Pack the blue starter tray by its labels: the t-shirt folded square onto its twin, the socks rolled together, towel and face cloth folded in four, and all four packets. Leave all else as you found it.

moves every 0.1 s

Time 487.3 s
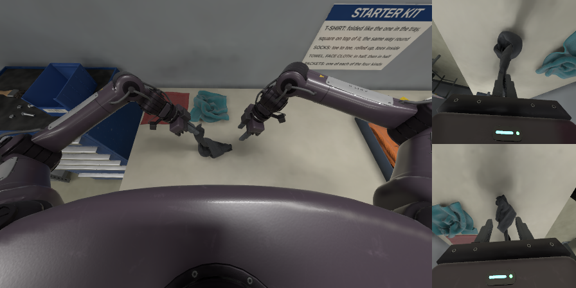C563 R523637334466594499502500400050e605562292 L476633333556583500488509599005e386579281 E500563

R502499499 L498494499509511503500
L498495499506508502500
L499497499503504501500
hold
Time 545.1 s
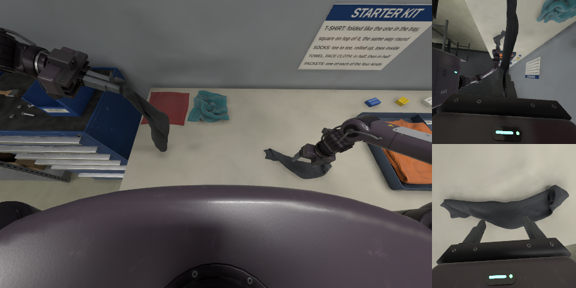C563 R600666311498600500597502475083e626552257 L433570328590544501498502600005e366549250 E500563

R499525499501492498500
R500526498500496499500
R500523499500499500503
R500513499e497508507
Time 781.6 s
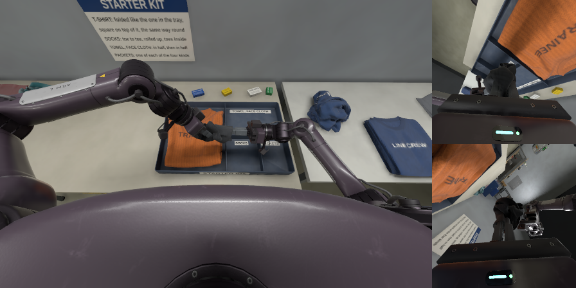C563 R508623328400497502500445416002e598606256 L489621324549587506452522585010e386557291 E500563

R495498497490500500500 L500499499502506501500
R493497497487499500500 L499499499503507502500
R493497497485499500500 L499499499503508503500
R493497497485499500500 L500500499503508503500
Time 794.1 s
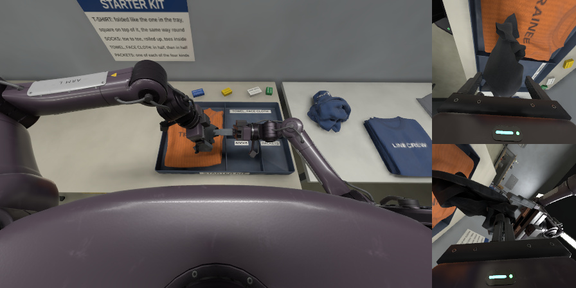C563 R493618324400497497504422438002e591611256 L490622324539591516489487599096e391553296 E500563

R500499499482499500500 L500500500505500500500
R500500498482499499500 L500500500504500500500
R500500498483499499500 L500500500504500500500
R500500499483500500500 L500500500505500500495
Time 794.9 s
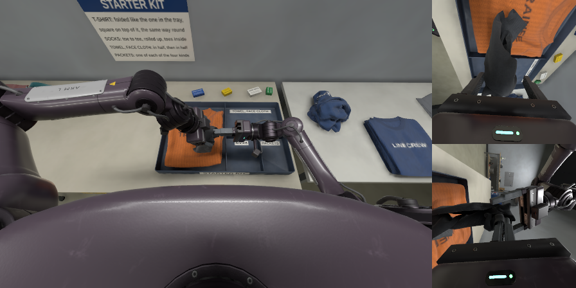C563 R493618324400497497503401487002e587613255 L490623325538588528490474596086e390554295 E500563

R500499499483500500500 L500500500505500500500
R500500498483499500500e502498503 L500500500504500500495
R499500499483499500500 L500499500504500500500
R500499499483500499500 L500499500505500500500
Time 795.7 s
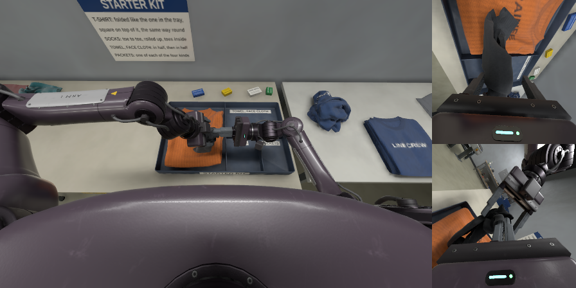C563 R493618324400497497501408539002e586614255 L490623326538584539490461592081e390555295 E500563

R500500499483500499500 L500499500504500500500
R500500499484500500500 L500500499505500500500
R500499499487499500500 L500500499504500500500
R500499498490499500500 L500499500503500500500
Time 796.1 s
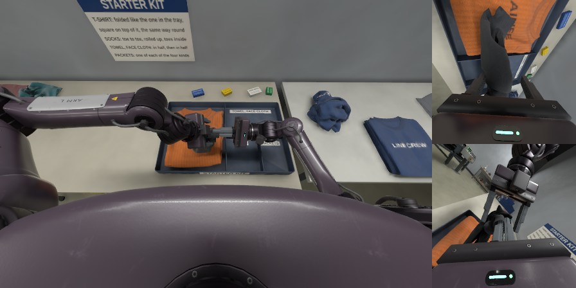C563 R493618324400497497501418558002e586614255 L490623326538582544490456589076e389556294 E500563

R500499499495500500500 L500499500
hold
hold
R501499499500500500500 L498500495500500500474
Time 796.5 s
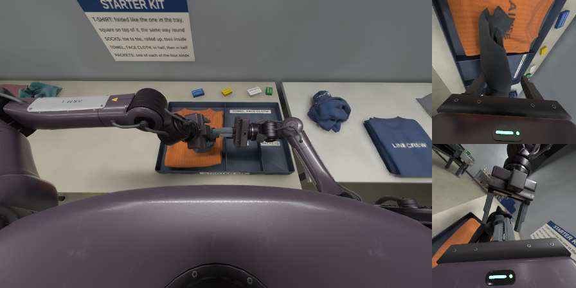C563 R493618324400497497500423563002e586614255 L490623327538581546490455589076e389556294 E500563

L497501491500500500460
R501499499 L498502490500500500460
L499502491500500500460
hold
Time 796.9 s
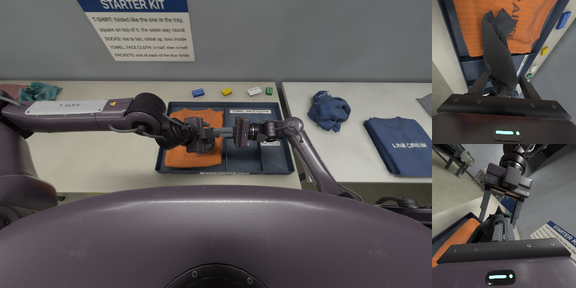C563 R493618324400497497500423563002e586614255 L489624323538581545490455589063e388557293 E500563

L500500498500500500463
R500500499
hold
hold
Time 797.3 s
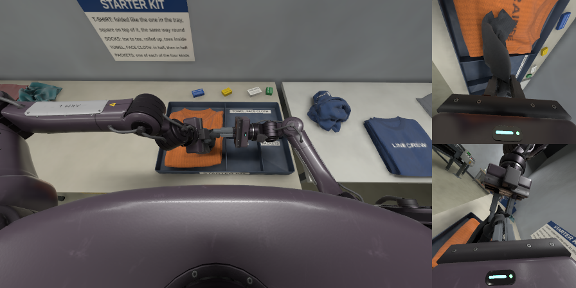C563 R493618324400497496500423563002e586614255 L489624323537581546490455589027e388557292 E500563

hold
hold
R500493500 L501493498
R500486500 L501487498
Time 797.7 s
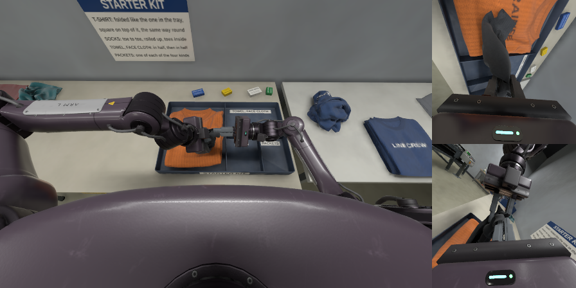C563 R493616324400497496500423563002e586614255 L489622324537581546489455589026e388557293 E500563

R500479499 L501480497
R500475499 L501475497e502482505
R499473499 L501473497e504481504
R499472500 L501473498
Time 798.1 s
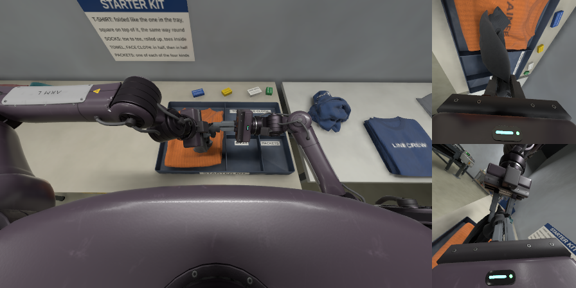C563 R493606324400497496500423563002e586614255 L489612323538581546490455589026e389550294 E500563

R500473501 L501473500
R499474503 L501474501
R499474505 L500475504
R499474508 L500475507
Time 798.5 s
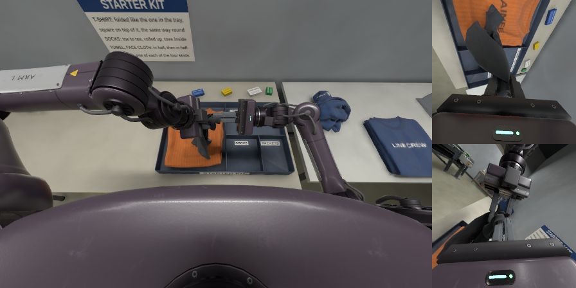C563 R493596325400497496500423563002e586613258 L488603325538581546490455589026e389544295 E500563

R499475511 L500475510
R499475514 L501475512
R499476516 L500476515
R499477517 L500478516
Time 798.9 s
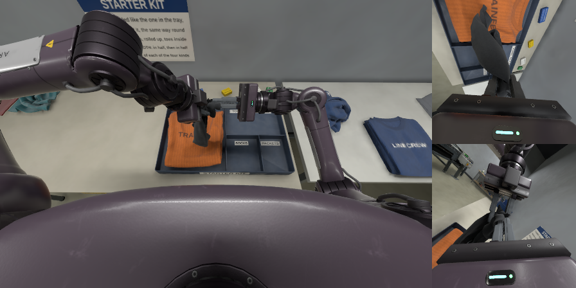C563 R493585332400497496500423563002e585611266 L488591332538581546490455589026e390540294 E500563

R499482515 L500482513
R499487510 L500487509
R500493505 L501492504
hold
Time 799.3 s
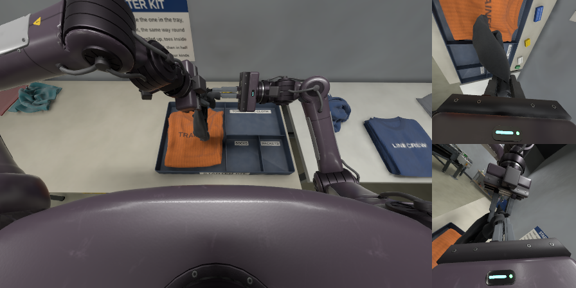C563 R493580336400497496500423563002e584609272 L488587336537581545490455589026e390538294 E500563

hold
hold
hold
hold
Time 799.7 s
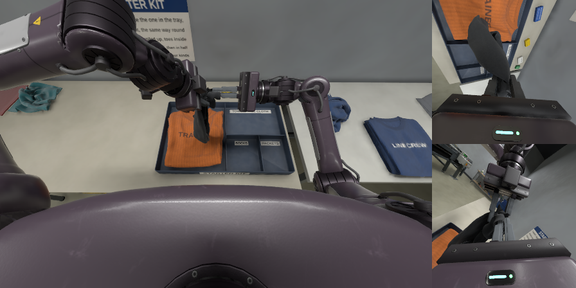C563 R493580336400497496500423563002e584609272 L488587336537581546490455589026e390538295 E500563

hold
hold
hold
hold
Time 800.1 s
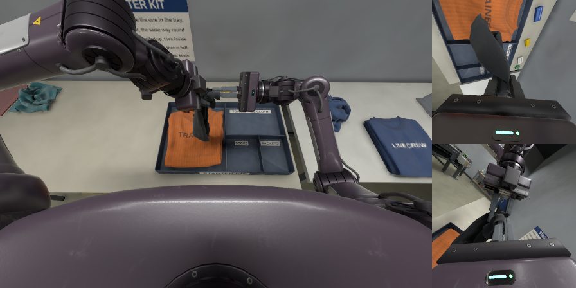C563 R493580336400497496500423563002e584609272 L488587336537581546490455589026e390538295 E500563

hold
hold
hold
hold
hold
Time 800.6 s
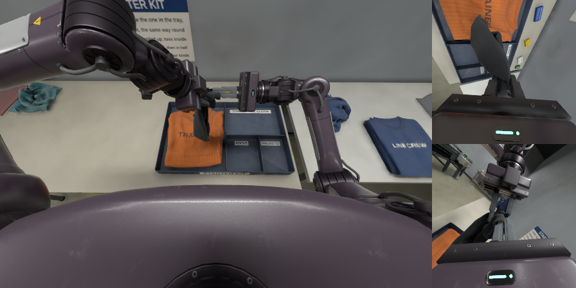C563 R493580336400497496500423563002e584609272 L488587336537581546490455589026e390538295 E500563

hold
hold
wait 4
B500503500
B501507500
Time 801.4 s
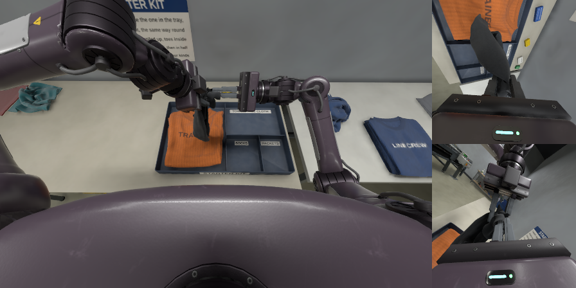C563 R493580336400497496500423563002e583609272 L488587336537581546490455589026e390538295 E500563

B501513500
B501518500
B502524500
R496499498 B502529500
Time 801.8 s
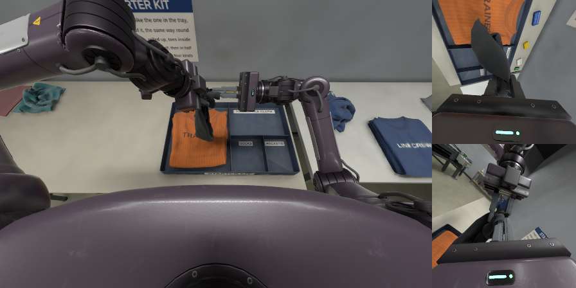C563 R493580336400497496500423563002e581609272 L488587336537581546490455589026e388538295 E500563

B502534500
B503538500
B504542500
B504546500
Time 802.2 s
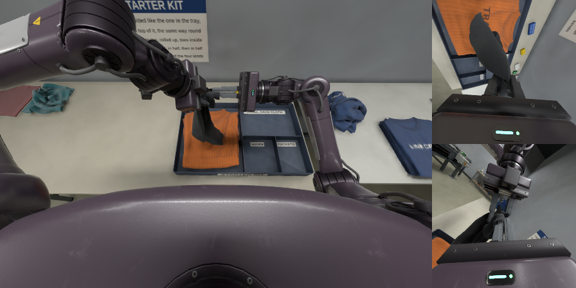C563 R493580336400497496500423563002e583609272 L488587336537581546490455589026e390538295 E500563

B503550500
B504554500
B504557500
B505560501
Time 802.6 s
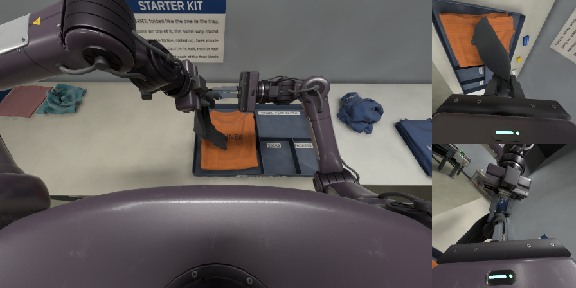C563 R493580336400497496500423563002e583609272 L488587336537581546490455589026e390538295 E500563

B505562501
B505564500
B505566500
B505567500
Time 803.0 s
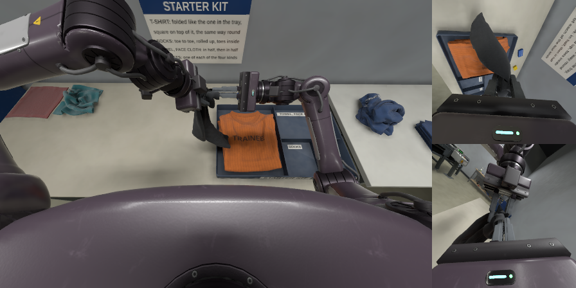C563 R493580336400497496500423563002e580609272 L488587336537581546490455589026e386538295 E500563

B505567500
B505567500
B505567500
B505566500
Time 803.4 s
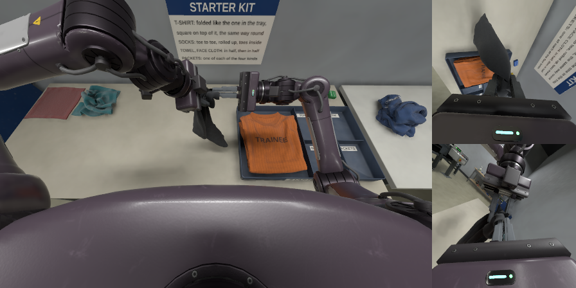C563 R493580336400497496500423563002e584609272 L488587336537581546490455589026e390538295 E500563

L501500498 B505565500
B505564500
B504562500
B504559500
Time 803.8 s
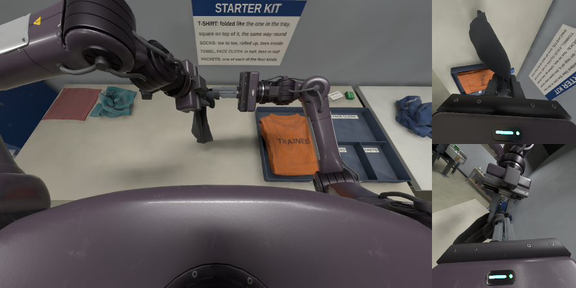C563 R493580336400497496500423563002e584609272 L488587336538581546490455589026e391538294 E500563

B504556500
B504553500
B504549500
B504546500
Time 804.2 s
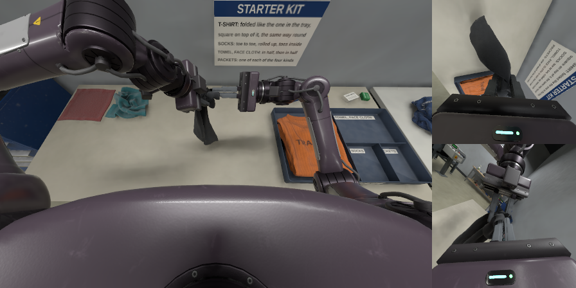C563 R493580336400497496500423563002e584609272 L488587336538581546490455589026e391538295 E500563

B503541500
B503537500
B502532500
B502527500
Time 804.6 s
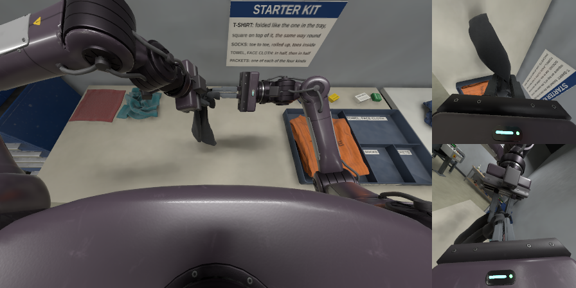C563 R493580336400497496500423563002e583609272 L488587336538581546490455589026e389538295 E500563

B502522500
B502517500
B501511500
B500506500
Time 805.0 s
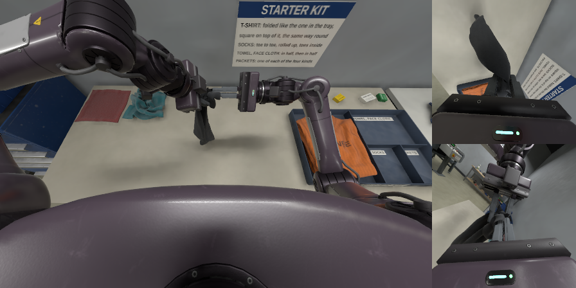C563 R493580336400497496500423563002e584609272 L488587336538581546490455589026e391538294 E500563

hold
hold
hold
hold
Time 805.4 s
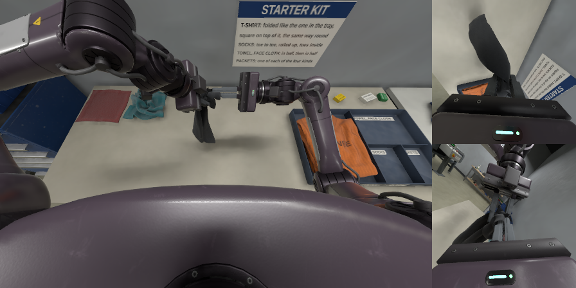C563 R493580336400497496500423563002e584609272 L488587336537581546490455589026e390538295 E500563

hold
hold
hold
hold
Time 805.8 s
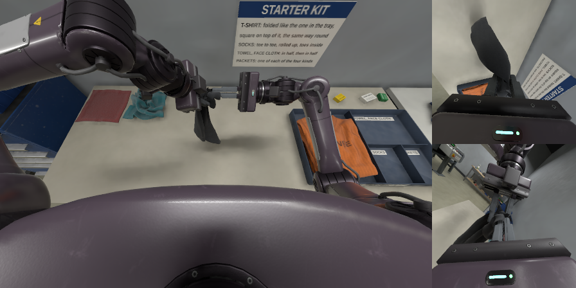C563 R493580336400497496500423563002e584609272 L488587336537581546490455589026e390538295 E500563

hold
L500499499
R500499499
hold
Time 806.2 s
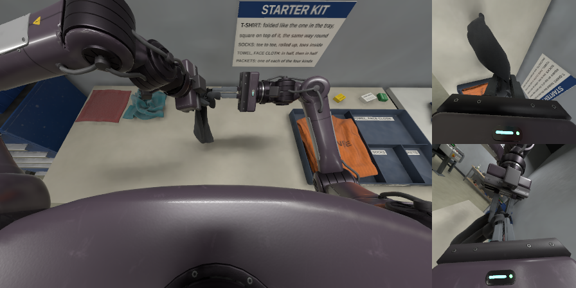C563 R493580336400497497500423563002e584609272 L488587336538581546490455589026e390538294 E500563

hold
hold
hold
hold
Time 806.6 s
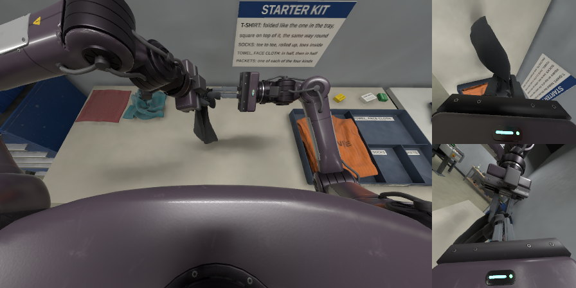C563 R493580336400497497500423563002e584609272 L488587336538581545490455589026e390538294 E500563

hold
hold
hold
hold
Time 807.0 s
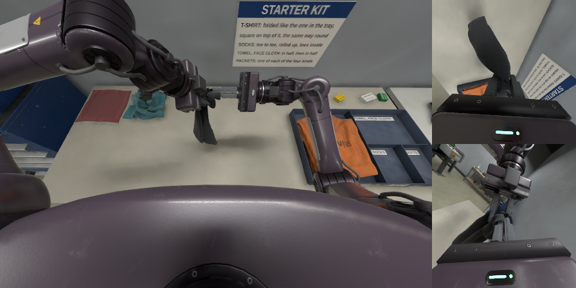C563 R493580336400497497500423563002e584609272 L488587336538581545490455589026e390538294 E500563

hold
R500505497 L500505496
R500511495 L500511494
R500517492 L501517492
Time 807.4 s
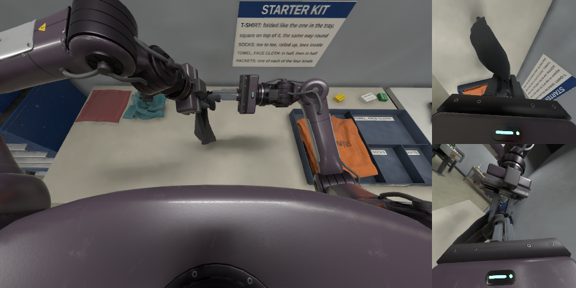C563 R493583335400497497500423563002e584610270 L488589335538581545490455589026e390539294 E500563

R500521491 L501520491
R500523490 L500523490
R500523491 L500523490
R500523491 L500524490
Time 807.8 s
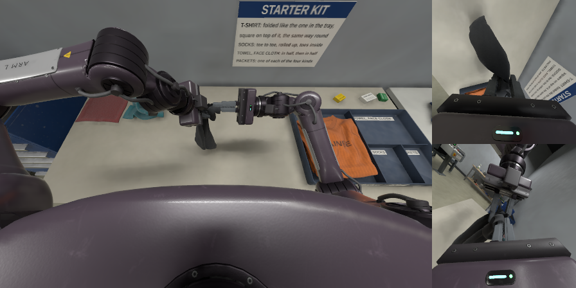C563 R493591332400497497500423563002e585612264 L488598332538581545490455589026e389544294 E500563

R500522491 L500523490
R500518492 L500518491
R500513494 L500513493
R500506497 L500506496
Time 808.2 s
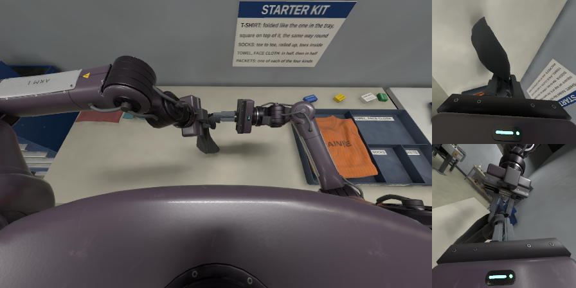C563 R493601329400497497500423563002e586613260 L488607328538581546490455589026e389549294 E500563

R499502498
hold
R500499499
hold
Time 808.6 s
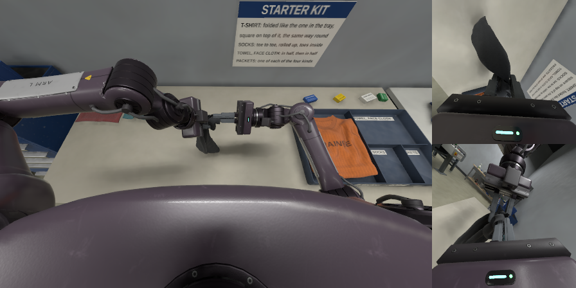C563 R493602328400497497500423563002e586613260 L488608328538581545490455589026e389549294 E500563

L501499498500500500512
hold
hold
hold
